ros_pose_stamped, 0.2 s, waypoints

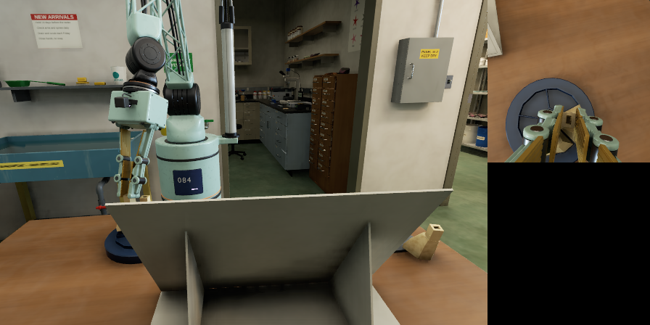R 601 -105 144, 33 -17 -93, -44 -90 1, 18. Camera 1265 103 399, -95 12 -29, 13 99 -2
pose: {position: {x: 0.6013, y: -0.1051, z: 0.1438}, orientation: {x: 0.957, y: -0.223, z: 0.180, w: 0.045}}
gripper: {position: 0.0182}

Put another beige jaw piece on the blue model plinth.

pose: {position: {x: 0.6012, y: -0.1051, z: 0.1318}, orientation: {x: 0.956, y: -0.228, z: 0.180, w: 0.047}}
gripper: {position: 0.0083}
